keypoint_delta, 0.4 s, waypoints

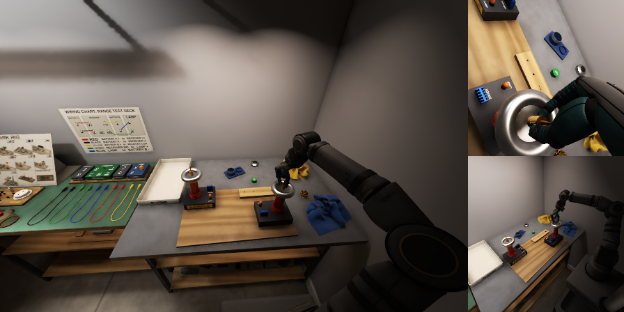R 199 448 457, 17 95 -25, -40 30 86, 5, tips 13 26 104, 14 51 105, 6 37 56. Base. Head -3 34. Camera 1511, 0 56 83, 100 0 0

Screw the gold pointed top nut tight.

R547499495390503515433499503t501510497i501489496m500501497 B500500500 E499500
